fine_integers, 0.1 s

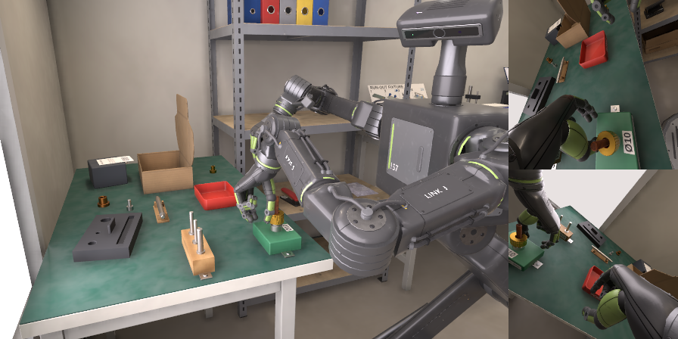R 385 -250 138, 0 0 -100, 98 18 0, 16, tips 15 25 124, 15 68 125, 6 44 75, -10 40 67, -21 39 59. L 434 -32 61, -14 16 -98, -65 73 22, 34, tips 7 -28 122, 24 -77 125, 6 -77 125, -10 -41 66, -22 -40 59. Base. Camera 574 732 417, -15 -94 -29, -99 16 0
38482,-25000,13839,-20072,-24099,12,1599,1513,2507,12448,1495,6846,12535,612,4366,7462,-999,4012,6650,-2098,3896,5924,43384,-3234,6136,10908,-28502,-3140,3418,748,-2830,12218,2353,-7746,12517,636,-7749,12506,-973,-4054,6606,-2168,-3956,5920,0,0,0

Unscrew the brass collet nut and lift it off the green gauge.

38335,-25063,13896,-20082,-24092,-20,1573,1514,2516,12450,1554,6817,12543,604,4371,7478,-1011,4021,6672,-2065,3894,5913,41908,-3046,6041,10681,-28652,-3045,4887,848,-1230,12418,2398,-7791,12565,632,-7731,12501,-974,-4057,6620,-2138,-3978,5911,-16,30,2
